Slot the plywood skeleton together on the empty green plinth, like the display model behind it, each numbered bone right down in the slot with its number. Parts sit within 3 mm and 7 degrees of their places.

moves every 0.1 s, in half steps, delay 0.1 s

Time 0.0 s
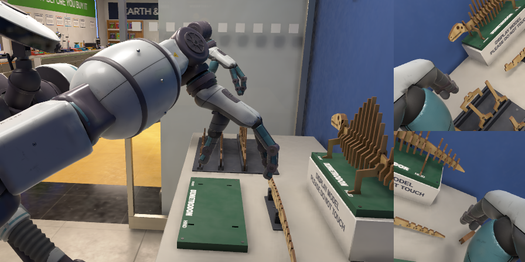C516 R522565412500600500592500461119t521486652i530630654m506630655e431542334 L526550575501600500408501538119t521513652i530370654m506370654e439579627

hold
B497501505
B491503519
B482505536
B474507551
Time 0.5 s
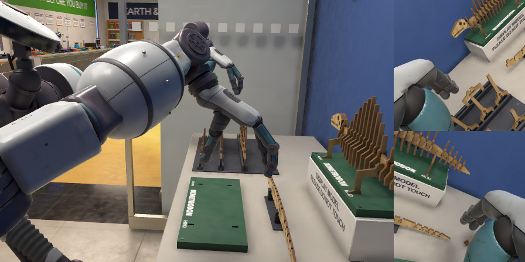C516 R523565419499600501594501465119t521486652i530630654m506630655e433542336 L522550582500600500406500535119t521513652i530370654m506370654e434579630

B469509561
B467509565
B468508563
B473507554
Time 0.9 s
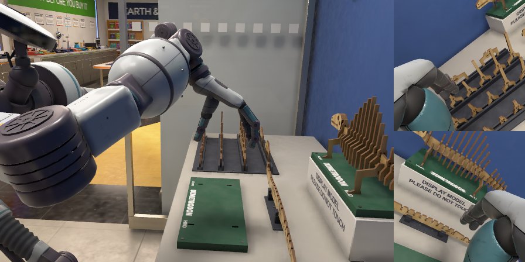C516 R519564462500600500598500482119t521486652i530630654m506630655e446542361 L488550622501600499402501517119t521513652i530370654m506370654e397579650

B480505540
B489503523
hold
hold
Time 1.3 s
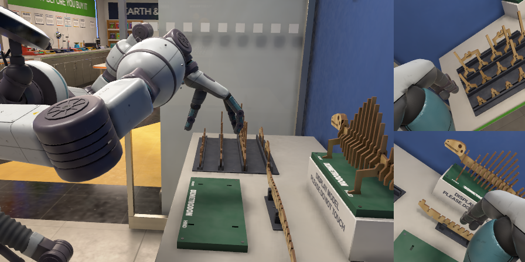C516 R513564484500600499600500492119t521486652i530630654m506630655e453542380 L466550640501600499400501507119t521514652i530370654m506370654e367580660

hold
hold
hold
hold
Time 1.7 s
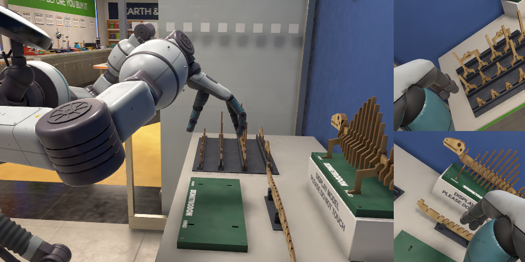C516 R514565483500600500600500492119t521486652i530630654m506630655e453542379 L467550639501600500400501507119t521514652i530370654m506370654e368579660

hold
hold
hold
hold
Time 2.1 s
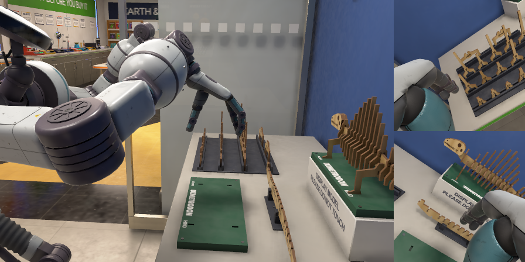C516 R514565483500600500600500492119t521486652i530630654m506630655e453542380 L467550639501600500400501507119t521514652i530370654m506370654e368579660

R494498480t500503501i500497501m500497500
R490498454t500506501i500494501m500493500
R483498425t500509501i500491501m500490500
R477498407t500511501i500490500m500489500e447504422
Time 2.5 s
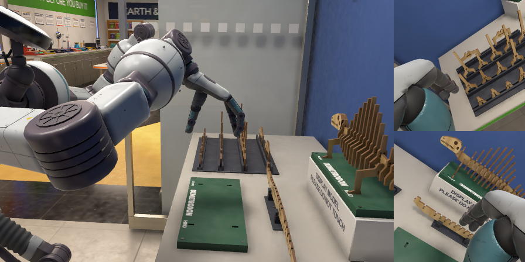C516 R513564479500600500600500492117t521489653i530626655m506627654e451543376 L467550639501600500400501507119t521514652i530370654m506370654e368579660

R474496399t500511500i500490500m500489500
R475496397t500511500i500490500m500489500
R475498397t500510500i500490500m500489500
R476498396t500510500i500489500m500489500e425504426
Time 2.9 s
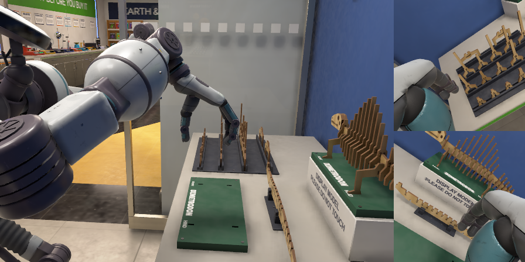C516 R508564458500600500600500492090t522503653i530613655m506613654e438545358 L467550639501600500400501507119t521514652i530370654m506370654e368579660

R476496396t500511500i500489500m500489500e422504429
R473496397t500510500i500489500m500489500e420506434
R473498397t500509500i500490500m500494500e414506436
R475496397t500507500i500495500m500495500e414504443
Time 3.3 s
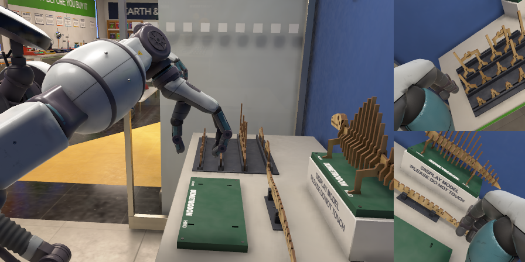C516 R501563432500600500600500493061t522517653i530598655m506598655e421547343 L467550639501600500400501507119t521514652i530370654m506370654e368579660

R476498396t500502500i500497500m500496500e415506450
R475498397t500502500e413508453
R475496397497500501500i500497500m500499500e414504458
R475496397t500507499i500494499m500498499e412502462
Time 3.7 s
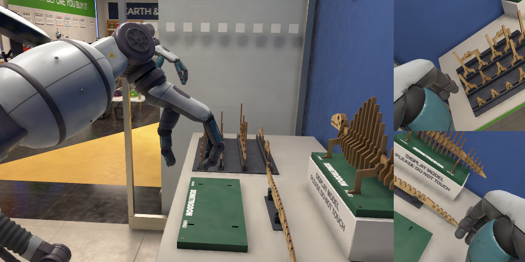C516 R496562410500600500600500493052t522521654i530594655m506594654e401548331 L467550639501600500400501507119t521514652i530370654m506370654e368579660

R476498396t500500499i500499500m500499500e410504465
R476496396500500500500t499500500i500502500e409502469
R475496397t500498500m500501500
R475496397
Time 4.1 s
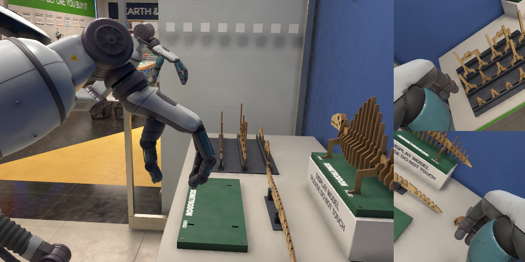C516 R490562387500600499600500493049t521523653i530592655m506593654e382549323 L467550639501600500400501507119t521514652i530370654m506370654e368579660

R475496397
R475498397
R476498400
R479498408
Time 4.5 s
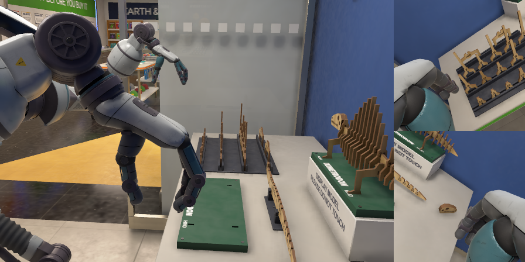C516 R485561368500600500600500493050t522523653i530593655m506594654e365549320 L467550639501600500400501507119t521514652i530370654m506370654e368579660

R483498429
R490498454
R495498476
R499500493
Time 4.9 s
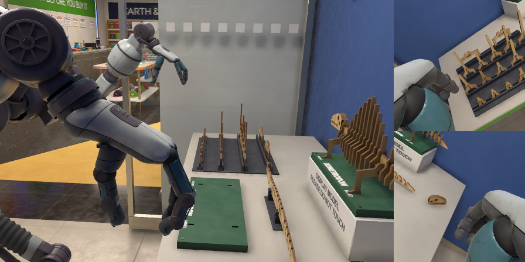C516 R481561352500600500600500493050t522523653i530593655m506594654e355549319 L467550639501600500400501507119t521514652i530370654m506370654e368579660

hold
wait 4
L502500501
L505502502498498499500
L508502501
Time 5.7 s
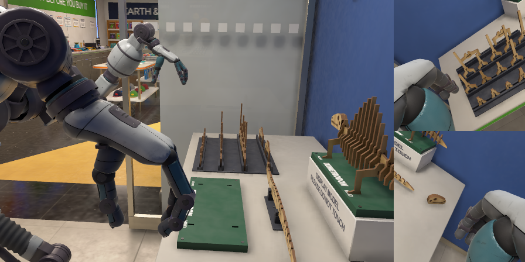C516 R481561351500600499600500493050t522523653i530593655m506594654e355549319 L467550639501600500400501507119t521514652i530370654m506370654e368579660

L510502502498498499500e510506498
L510502502498498499500e512508497
L513502501498498499500e512506497
L516502503498496499500e510506498
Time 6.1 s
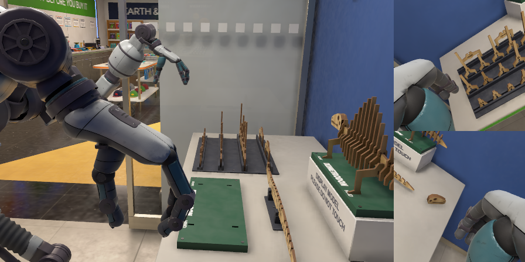C516 R481561351500600499600500493050t522523653i530593655m506594654e355549319 L469550640501600498400501506119t521514652i530370654m506370654e369580660

L518502504497496497500e512506497
L519502502497496497500e512506497
L521504503496496498500e517506496
L523502501496496498500e519506495
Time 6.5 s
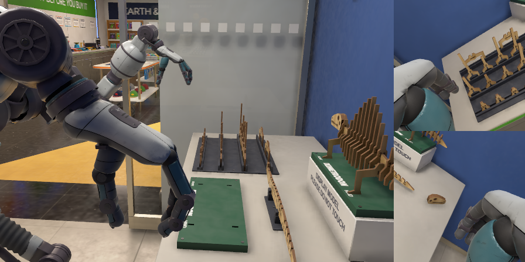C516 R481561351500600499600500493050t522523653i530593655m506594654e355549319 L473551640502600496400503503119t521514652i530370654m506370654e372581659

L525504502496496498500e519506495
L527502503497494497500e519506495
L530504502497494497500e522508494
L531502498497494497500e525506493
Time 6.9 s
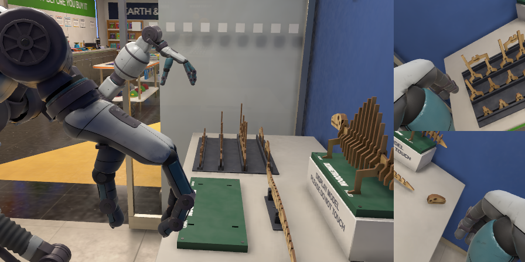C516 R481561351500600499600500493050t522523653i530593655m506594654e355549319 L478552641504600494400504499119t521514652i530370654m506370654e376582658

L534502497496494498500e529502493
L536502498496494498500e529504493
L538502497497494497500e530506491
L540504493497496497500e530506491
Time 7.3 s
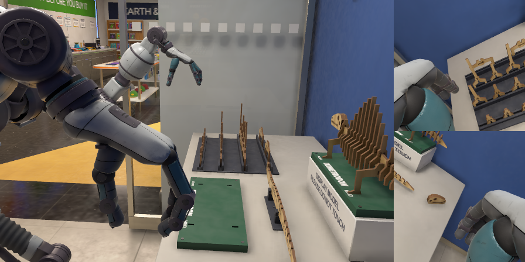C516 R481561351500600499600500493050t522523653i530593655m506594654e355549319 L486552640505599491400505495119t521514652i530370654m506370654e382582657

L543504491495496498500e533506490
L547506488495496498500e535504489
L551508483495498498500e539506486
L553514478495498498500e539508485
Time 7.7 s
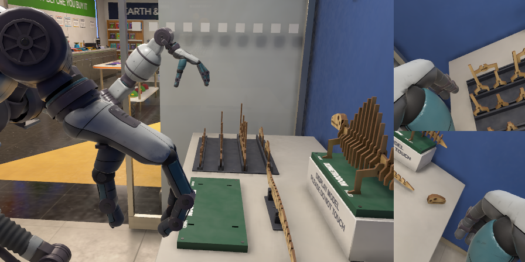C516 R481561351500600499600500493050t522523653i530593655m506594654e355549319 L495553638507599488401506491119t521514652i530370654m506370654e389583655

L558516473494500499500e542508483
L562518464494502499500
L565520456494502499500
L567522451494504499500e549502478
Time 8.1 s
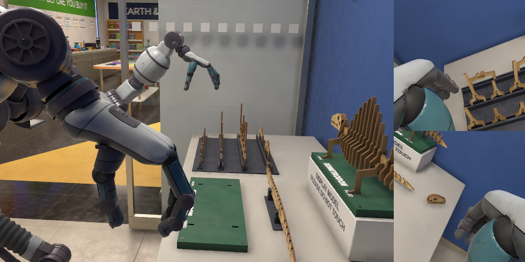C516 R481561351500600499600500493050t522523653i530593655m506594654e355549319 L508556632506598483401505491119t521514652i530370654m506370654e398583652

L570522445496504500500e549498478
L568518440496504500500e552496477
L567518436496506500500e552494475
L567516431496506500500e551490474
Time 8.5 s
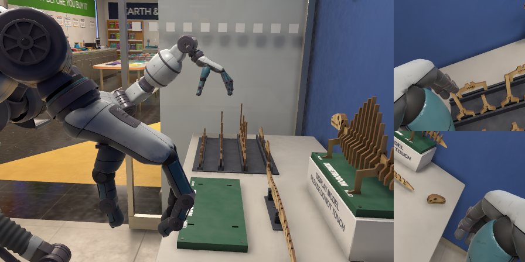C516 R481561351500600499600500493050t522523653i530593655m506594654e355549319 L522560621504598479400503494119t521514652i530370654m506370654e410583647

L565512430497506501500e549486473
L562510429498506499500e549484473
L559506430501506498500e546480474
L557504429e546476474
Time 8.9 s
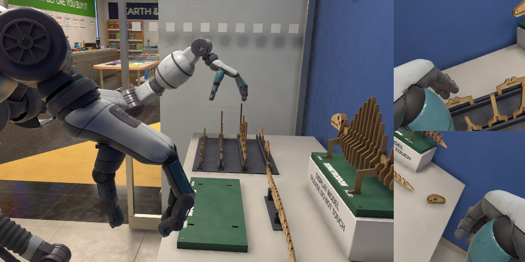C516 R481561351500600499600500493050t522523653i530593655m506594654e355549319 L537563605501597477400501499119t521514652i530370654m506370654e422579640

L554498432501504498500e544472474
L549498432503504499500e542472473
L548496436505504498500e540468474
L544494439505504498500e537466475
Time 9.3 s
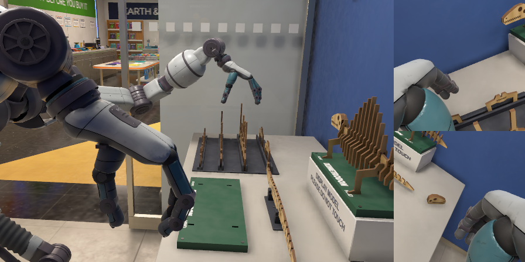C516 R481561351500600499600500493050t522523653i530593655m506594654e355549319 L548563591500598479400501502119t521514652i530370654m506370654e432573634

L541490441505502498500e535462476
L538490447506502496500e532462477
L534488452506502496500e527468477
L533488455506502496500e527464477
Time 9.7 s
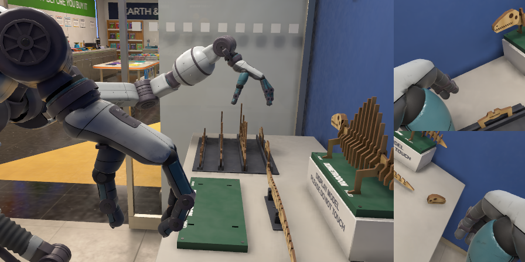C516 R481561351500600499600500493050t522523653i530593655m506594654e355549319 L558562578500599483400501505119t521514652i530370654m506370654e440565628

L529488458508502497500e525462478
L528486462508500497500e523466477
L525484467506500496500e520466480
L524484471506500496500e516462483
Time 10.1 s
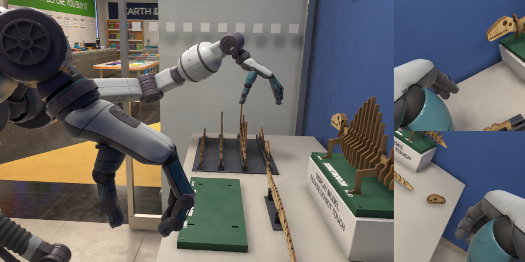C516 R481561351500600499600500493050t522523653i530593655m506594654e355549319 L564559570501599488400502506119t521514652i530370654m506370654e446557623

L519486476506500496500e513466486
L518486479506500496500e510472487
L517486481506500496500e510472487
L514486484506500496500e513474486
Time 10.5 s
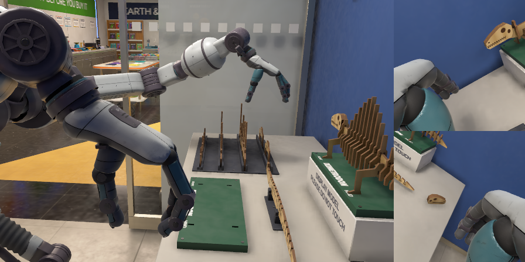C516 R481561351500600499600500493050t522523653i530593655m506594654e355549319 L569556564503600493400504506119t521514652i530370654m506370654e450550619

L512488488506500496500e507482490
L511490490e506480492
L508492492503498497500e505480493
L505494493e505490493
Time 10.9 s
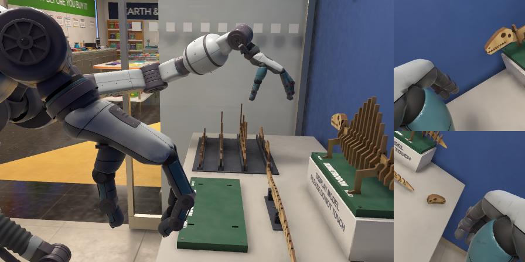C516 R481561351500600499600500493050t522523653i530593655m506594654e355549319 L572553561505600497400506506119t521514652i530370654m506370654e451545617

L504494495503500499500e505490493
L503496497
hold
hold
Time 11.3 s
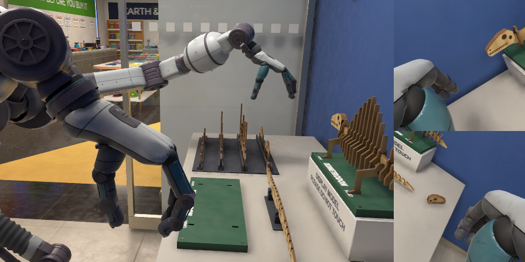C516 R481561351500600499600500493050t522523653i530593655m506594654e355549319 L573552560506600499400506506119t521514652i530370654m506370654e452543616

L499508502
L499546502t500497501i500503501m500504500
L502590501t500493501i500507501m500507500
L502614501t500490501i500510501m500510500e487548520
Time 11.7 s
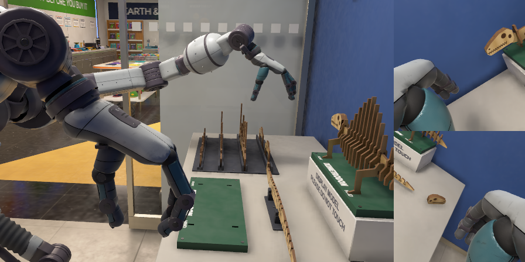C516 R481561351500600499600500493050t522523653i530593655m506594654e355549319 L573555560506600499400506506119t521513652i530371654m506370654e452545616

L502614501t500489500i500511500m500511500e485544520
L499606502t500490500i500510500m500511500e483544519
L498598499t500490500i500510500m500511500e488542512
L498578499t500489500i500510500m500511500
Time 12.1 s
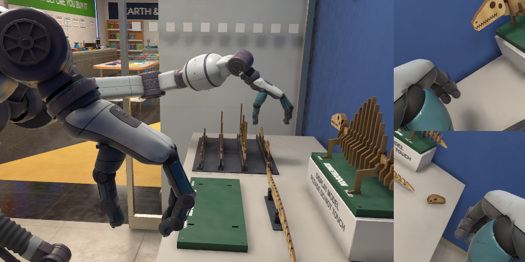C516 R481561351500600499600500493050t522523653i530593655m506594654e355549319 L573579560506600500400506506096t522500653i530385655m506384654e449555620

L500552500t500489500i500511500m500511500
L500526500t500488500i500511500m500511500
L500508500t500489500i500511500m500511500
Lt500490500i500511500m500511500
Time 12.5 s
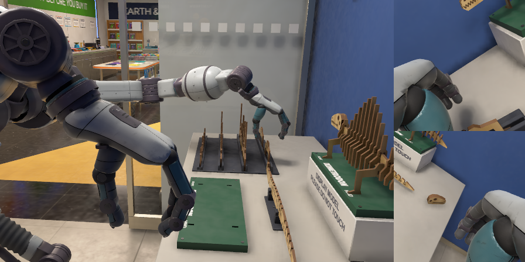C516 R481561351500600499600500493050t522523653i530593655m506594654e355549319 L573592560506600499400506506073t522489653i530396655m506396654e447560621

Lt500491500i500511500m500512500
Lt500491500i500506500m500505500
Lt500492500i500506500m500505500
Lt500498500m500503500
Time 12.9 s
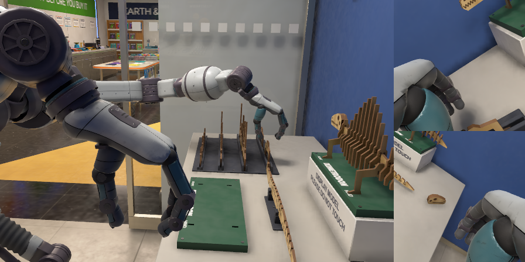C516 R481561351500600499600500493050t522523653i530593655m506594654e355549319 L573592560506600499400506506047t522477653i530410655m506410655e447560621

Lt500497500
Lt500496499i500504499
L502506501t500498500i500504500m500502500
L504518502t500496500i500506500m500505500
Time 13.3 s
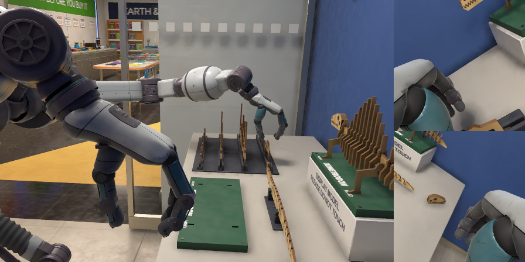C516 R481561351500600499600500493050t522523653i530593655m506594654e355549319 L573592560506600499400506506036t522471653i530414655m506413654e447560621

L505532502499498502500
L505540502t500496500i500506500m500505500
L504538502t500496500i500506500m500505500
L499530502t500496500i500506500m500505500
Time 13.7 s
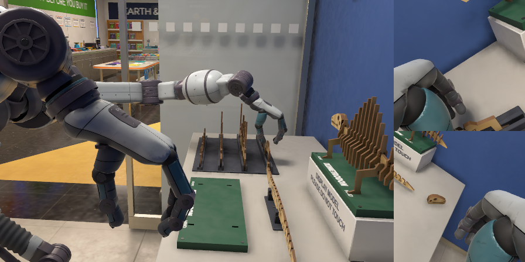C516 R481561351500600499600500493050t522523653i530593655m506594654e355549319 L574598561505600499400505505027t522467653i530421655m506418654e448563621

L497522501t500496500i500506500m500505500
Lt500496500i500506500m500505500
Lt499496500i500506500m500505500
Lt499496500i500506500m500505500
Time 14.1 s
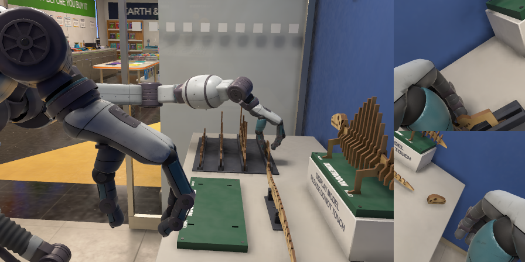C516 R481561351500600499600500493050t522523653i530593655m506594654e355549319 L574603561505600499400505505017t522463653i530427655m506424655e447565621

Lt500496500i500506500m500505500
Lt500501500m500505500
L502500501t500501500m500505500
Lt500498500i500502500m500502500
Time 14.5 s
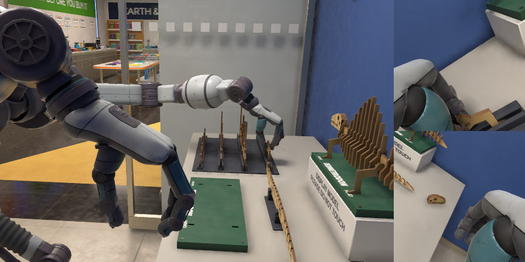C516 R481561351500600499600500493050t522523653i530593655m506594654e355549319 L574602561505600499400505505007t521460653i530434655m506430655e447565621

Lt501489498i500507498m500501499
Lt502481494i500512495m500503497
Lt502476492i499515493m500505497
hold
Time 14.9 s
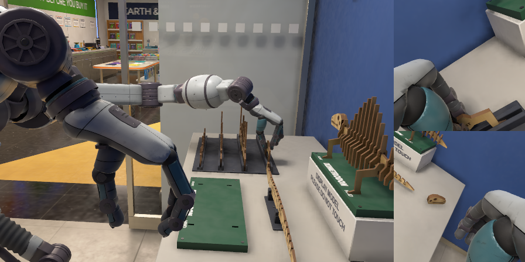C516 R481561351500600499600500493050t522523653i530593655m506594654e355549319 L574602561505600499400505505003t522459653i530437655m506434654e447565621

Lt502477492i499516493m500504498
hold
L503496499e499490502
L503490499
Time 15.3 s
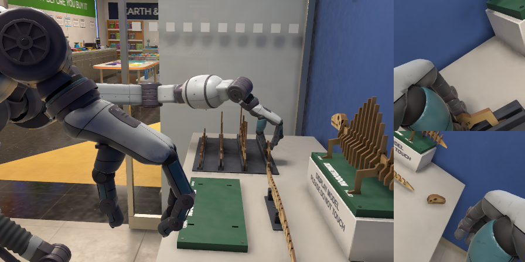C516 R481561351500600499600500493050t522523653i530593655m506594654e355549319 L574603561505600499400505504001t522458653i532438655m506435652e447565621

L501482498
L501468498
L501452498500504500500
L499440497502508501500
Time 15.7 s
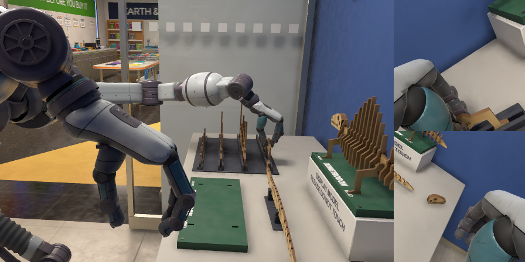C516 R481561351500600499600500493050t522523653i530593655m506594654e355549319 L574598561505600499400505505001t522458653i532438655m506435652e447563621

L496432494502514501500
L491426490503524503500
L486424483505532504500e508466492
L478430475504534506500e511464490
